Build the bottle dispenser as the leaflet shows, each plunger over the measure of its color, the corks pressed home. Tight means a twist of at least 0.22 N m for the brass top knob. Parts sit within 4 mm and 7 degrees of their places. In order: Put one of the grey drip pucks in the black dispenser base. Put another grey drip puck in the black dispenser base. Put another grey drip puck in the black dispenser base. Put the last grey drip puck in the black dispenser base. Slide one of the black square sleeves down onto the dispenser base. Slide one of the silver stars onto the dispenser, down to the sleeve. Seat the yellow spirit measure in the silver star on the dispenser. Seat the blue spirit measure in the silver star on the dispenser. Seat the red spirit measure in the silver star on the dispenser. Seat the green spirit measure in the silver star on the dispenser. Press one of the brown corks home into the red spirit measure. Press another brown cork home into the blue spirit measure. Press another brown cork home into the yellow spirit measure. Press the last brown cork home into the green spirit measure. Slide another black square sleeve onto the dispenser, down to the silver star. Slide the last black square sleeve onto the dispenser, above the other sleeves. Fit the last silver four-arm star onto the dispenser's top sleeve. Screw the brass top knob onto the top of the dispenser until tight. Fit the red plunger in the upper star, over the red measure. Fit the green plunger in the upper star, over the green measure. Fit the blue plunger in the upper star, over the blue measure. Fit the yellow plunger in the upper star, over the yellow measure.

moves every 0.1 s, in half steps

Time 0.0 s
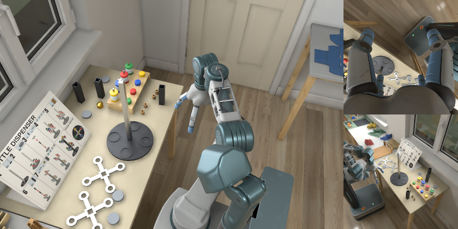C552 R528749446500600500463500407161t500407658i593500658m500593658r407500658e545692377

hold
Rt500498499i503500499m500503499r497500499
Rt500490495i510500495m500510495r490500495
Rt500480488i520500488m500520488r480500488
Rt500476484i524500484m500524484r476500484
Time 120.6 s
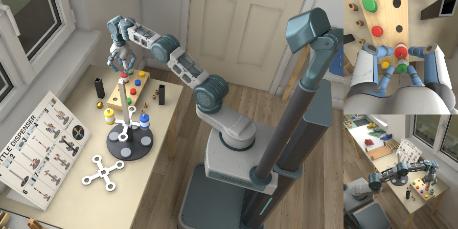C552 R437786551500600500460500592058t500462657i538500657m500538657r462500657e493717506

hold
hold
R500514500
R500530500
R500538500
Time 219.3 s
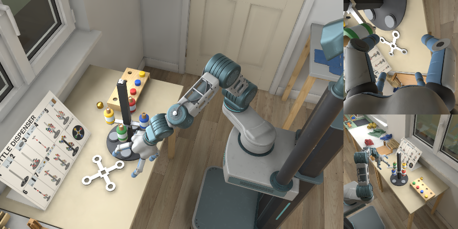C552 R462779410459591507506510401141t500419658i580500658m500580658r420500658e541689442

R451562465488518477500t500485498i516500498m500516498r484500498
R449568468489520475500t500494500i506500500m500507500r493500500
R445572473489520475500t500485496i515500495m500515495r485500495
R441574477489520475500t500497501i503500500m500503500r497500500
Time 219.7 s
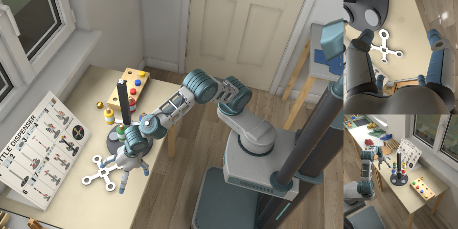C552 R453791403475597505494504400161t500407657i592500657m500592657r408500657e522701434

R442574483491518477500t500487492i514500492m500513492r487500492
R442576486494518479500t500495496i506500496m500506496r494500496
R446572487494516482500t500488491i513500491m500513491r487500491e427580478
R452566489494512485500e434582482
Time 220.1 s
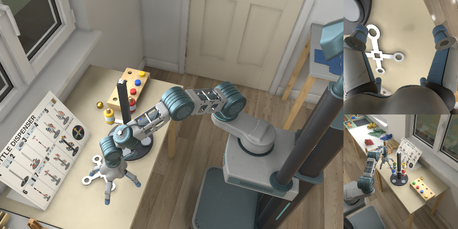C552 R440809399495600502479501402161t500395650i604500651m500604651r396500651e503717428

R463550495496508489500
R474534497498506496500
R488516498
R497504500
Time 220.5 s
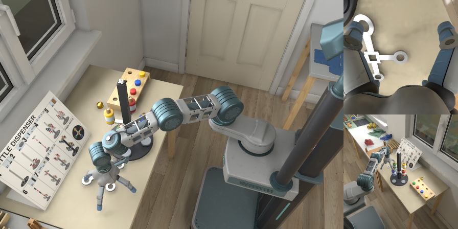C552 R434817398500600500475500403161t500390646i610500646m500610646r390500646e496727425

hold
R500500500500500500500
hold
hold
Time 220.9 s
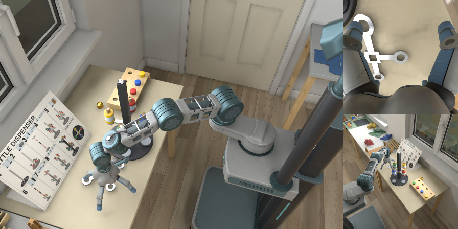C552 R434817398500600500475500403161t500389646i611500646m500611646r390500646e496727425

R500512500
R500526500
R500532500498500499500
R500530500t500493496i507500496m500507496r493500496
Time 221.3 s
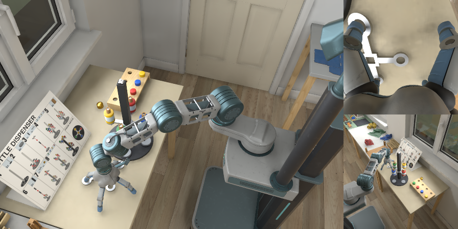C552 R434821398500600500475500403161t500389646i611500646m500611646r390500646e495729425

R501518498t500489493i511500493m500511493r489500493
R504508495
R504502495t500492495r491500494
R504502495t500492494r490500492
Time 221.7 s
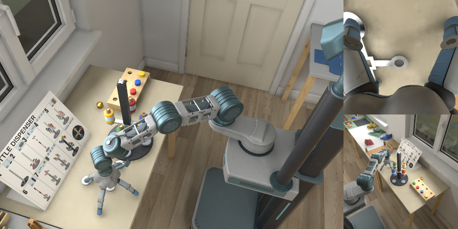C552 R434824397500600500475500403161t500384644i620500640m500621640r386500645e495730425

Rt500491493r488500491
Rt500490491r486500489
Rt500490490r485500487
Rt500489489r484500485
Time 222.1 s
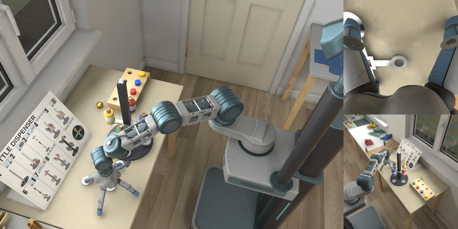C552 R435824397500600500475500403161t500384644i620500640m500621640r386500646e495730424

Rt500488489r482500484
Rt500487489r481500483
Rt500486488r480500482
R500494500t500485487r479500480
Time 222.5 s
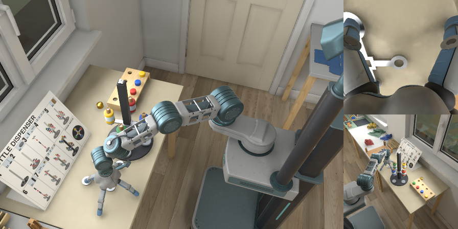C552 R435824397500600500475500403161t500384643i620500640m500621640r386500646e495730425

R503474500t500484486r478500478
R504446501t500483485r476500476
R507414504t500483484r475500474
R513398506t500483482r473500471
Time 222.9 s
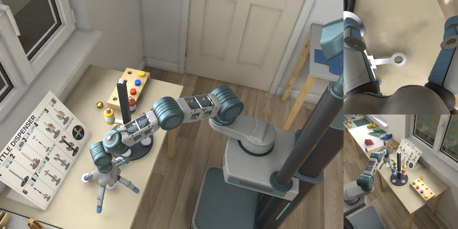C552 R436816397500600499475500403161t500382643i620500640m500621640r387500647e497724426

R518390507t500482481r472500469
R521388507t500481479r471500467e530444517
R522386508t500480478r471500466e532450518
R524388509500496500500r472500467
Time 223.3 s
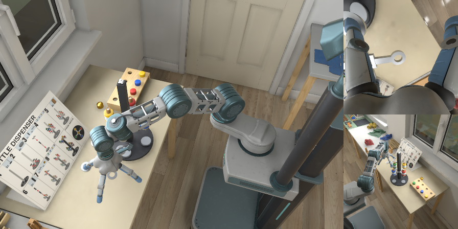C552 R440790398500600499475499403161t500383644i620500640m500621640r387500647e503711430

R525388510500490500500t500482479r473500468
R528390513503484500500t500484481r473500469
R531390513503480500500t500486483r474500470
R533392514501476498500t500488484r475500471
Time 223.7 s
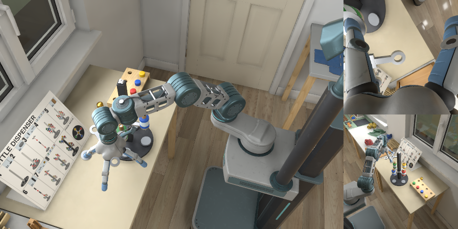C552 R446767401500600499485499401161t500384645i620500640m500621640r385500646e511700433

R534392518501472498500t500488485r477500473
R532402518501472498500r480500475
R528420513500476500500r483500477
R524436512500480500500t500481483r488500482
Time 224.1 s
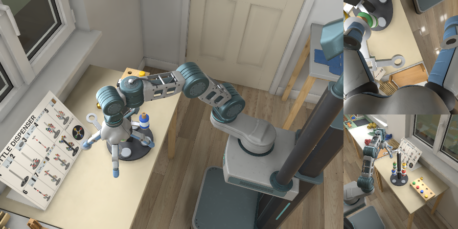C552 R452748404499600500504500400161t500391646i620500640m500621640r378500640e517691436

R521442512501484498500t500478482r489500483
R520446514501484498500t500476480r489500483e545432446
R523454513500484500500t500474478r490500483e557426431
R535456508502482501500t500475476r486500480e563444440
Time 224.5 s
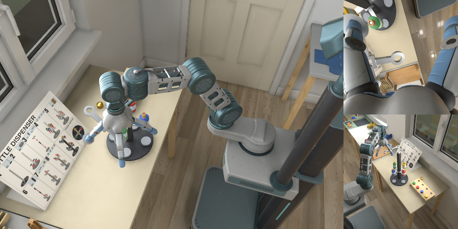C552 R455737407501600499515499401161t500385646i620500640m500621640r384500645e522683431

R541458513502482501500r483500478e553468474
R538460523502484501500r481500476
R538444536502480501500t500482479r480500475
R551430548501472498500t500484482r479500475
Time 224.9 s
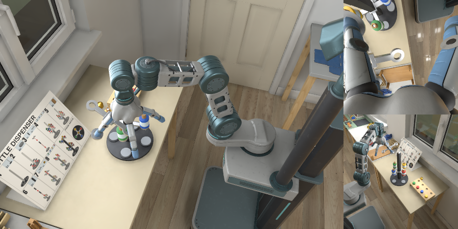C552 R463727411500600500529500404161t500381643i620500640m500621640r388500648e532678430

R563430562500470500500t500486483r479500475
R560444575500470500500t500488485r479500475
R548462589501472498500t500487484r481500476
R532474599501474498500t500486483r483500477
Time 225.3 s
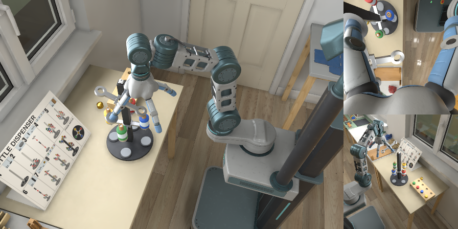C552 R476715427500600499549499413161t500385643i620500640m500621640r384500645e542676439

R510484607500478500500t500487486r483500477
R492490607502482501500t500482484r487500481
R479498597502490501500t500479482r489500482
R473502579t500477481r489500483
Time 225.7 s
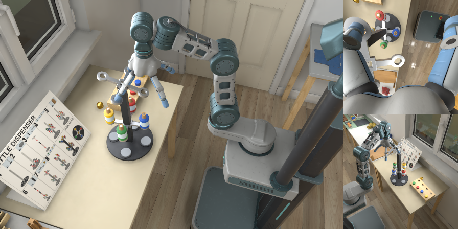C552 R475713449500600499561499421161t500391646i620500640m500621640r378500640e541676448

R477504556502500501500t500475479r489500483
R483504536t500475477r486500480
R493502515r482500477
Rt500482479r480500475
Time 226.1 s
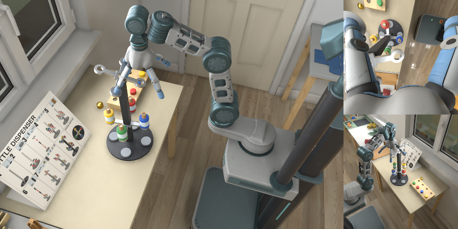C552 R472714457501600500561499421161t500382643i620500640m500621640r388500648e537677451

Rt500485482r479500475
Rt500487484r479500475
R500498500t500489485r479500475
Rt500490486r480500476
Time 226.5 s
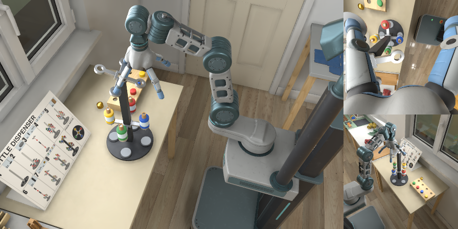C552 R472714457500600500561500421161t500384645i620500640m500621640r386500646e538677451

R500498500500500500500r482500477
R500500497500500497500r483500478
R498500496498500493500r489500482
R498500496498500490500t500477481r490500483
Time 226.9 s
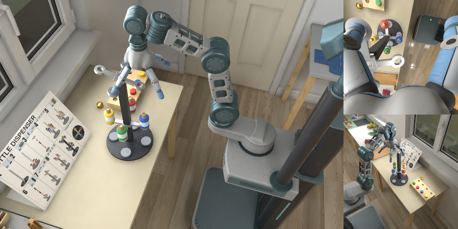C552 R472714457503600499561497421161t500393647i620500640m500621640r377500639e535678451

R498502496499502492500t500475480r490500484
R500502497499502494500t500474478r489500483
Rt500476476r484500479
Rr482500477
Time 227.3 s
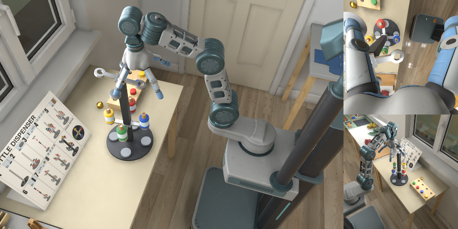C552 R472714456508600498560494420161t500383644i620500640m500621640r386500647e532679451

Rt500479477r481500476
Rt500482480r479500475
Rt500485482r479500475
R500504500t500487484r479500474
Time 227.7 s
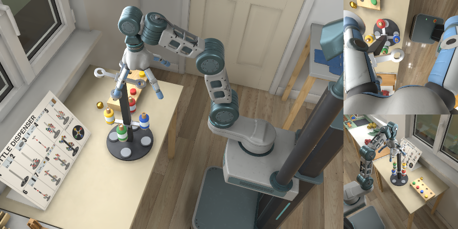C552 R472714456508600498560494420161t500381643i620500640m500621640r388500648e532679451

R500508500t500489485r479500474
R500510500r480500475
R502510501t500488485r482500477
R500510500r483500478
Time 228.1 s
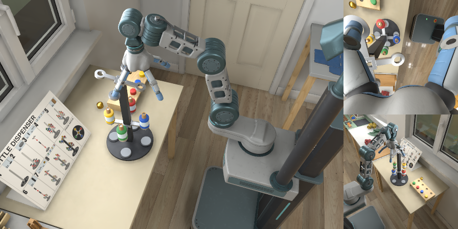C552 R472716456508600498560494420161t500388645i620500640m500621640r381500643e533678451

R501510498t500481483r488500481
R500512497t500479482r488500482
R500500497t500476479r488500482
Rt500474477r489500482
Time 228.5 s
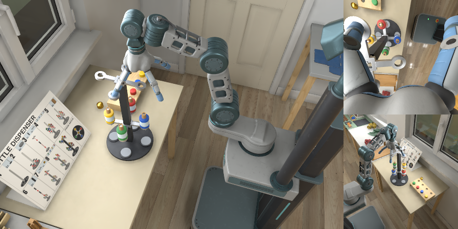C552 R472717456506600499560495420161t500387644i620500640m500621640r382500643e534678451

Rt500476477r485500480
Rt500480478r480500475
Rr478500474
Rt500484480r478500474
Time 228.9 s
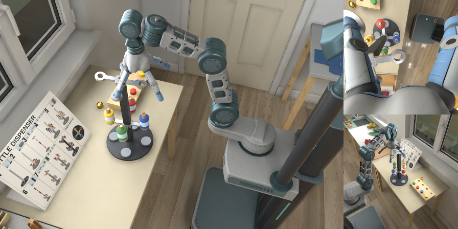C552 R472717456508600498560494420161t500381642i620500640m500621640r389500649e533678451

R500496500t500485482r478500474
R500488500t500487484r478500474
R501482498t500489485r478500474
R501482498t500488485r480500475
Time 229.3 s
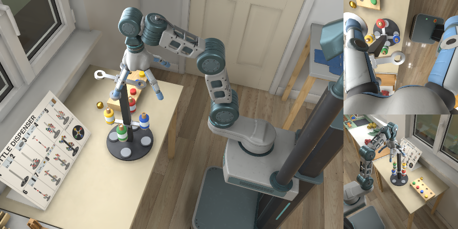C552 R472715456508600498560494420161t500384645i620500640m500621640r385500646e532678451

R500484500t500488485r482500477
Rt500487487r483500478
R500496500t500481483r487500481
Rt500479482r488500482
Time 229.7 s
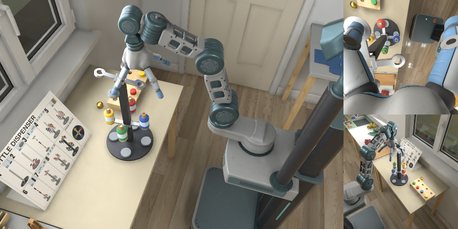C552 R472713456508600498560494420161t500390646i620500640m500621640r379500641e531679451

Rt500477480r488500482
Rt500475479r488500482
Rt500475477r486500480
Rt500477475r484500478
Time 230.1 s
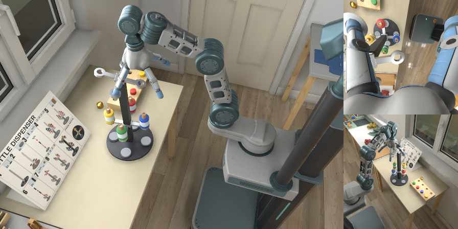C552 R472713456508600498560494420161t500384646i620500640m500621640r385500646e531679451

Rr482500477
Rt500483480r480500475
Rt500485482r479500475
Rt500487484r479500475
Rt500488485r480500475
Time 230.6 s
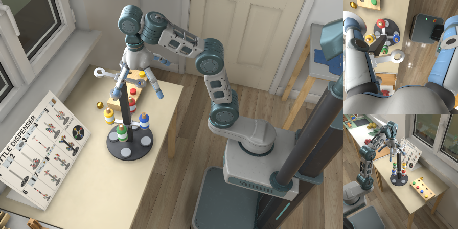C552 R472713456508600498560494420161t500383645i620500640m500621640r386500647e531679451

Rr480500475
R500500503502498501500t500488485r481500476
R501502508502496501500t500488487r482500477
R501506514502494501500t500482483r486500480
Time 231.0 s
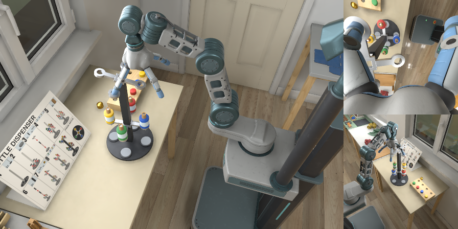C552 R472714457508600499562494421161t500391646i620500640m500621640r379500641e532679451

R502508517502494504500t500479482r488500482
R501508514502494504500t500477481r489500483
R501504508t500475479r488500482
R500500503500498500500t500478478r483500478
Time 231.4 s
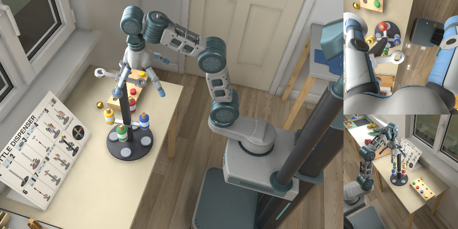C552 R472716460507600500564496424161t500384645i620500640m500621640r386500646e533678452

Rt500479477r482500477
Rt500482480r482500477
Rt500485482r481500476
R500502500t500487484r480500475
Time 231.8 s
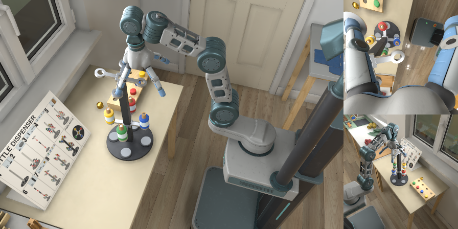C552 R472715460508600500565495424161t500385646i620500640m500621640r385500646e533678452

R500506500t500489485r481500476
R502508501r483500477
R502508501r483500477
R500510500t500479482r489500482
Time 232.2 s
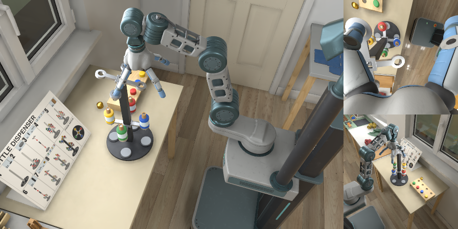C552 R472717460508600500564495424161t500393647i620500640m500621640r377500639e534678452

R498510499t500476480r490500484
R500512497t500473478r490500484
R500508500t500475477r487500481
Rt500477475r485500479
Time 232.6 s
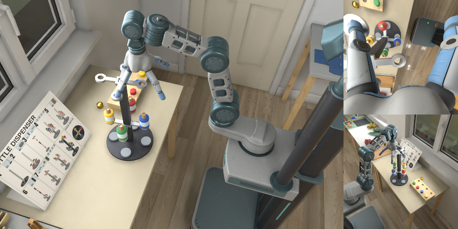C552 R472719459506600500564496424161t500386647i620500640m500621640r383500644e535678452

R499500502500500500500t500478477r484500479
R499500504t500480479r484500479
Rt500483480r484500478
Rt500484482r484500478
Rt500485483r484500479
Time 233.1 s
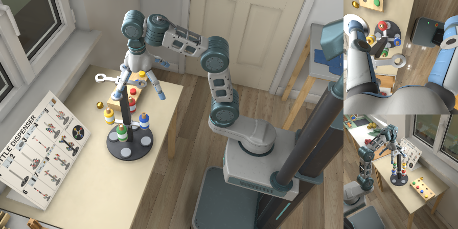C552 R472719459506600500564496424161t500387647i620500640m500621640r383500644e536678452

Rr485500479
R499500504t500485485r485500479
R500492503t500481483r487500481
R500482503t500479482r488500482
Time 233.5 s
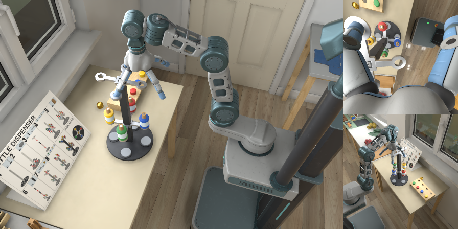C552 R472719460507600500564496424161t500390646i620500640m500621640r379500641e535678453

R500474500t500477480r488500482
R500474500500500500500t500477479r486500480
R500480500t500480478r482500477
R500490500t500480478r483500478
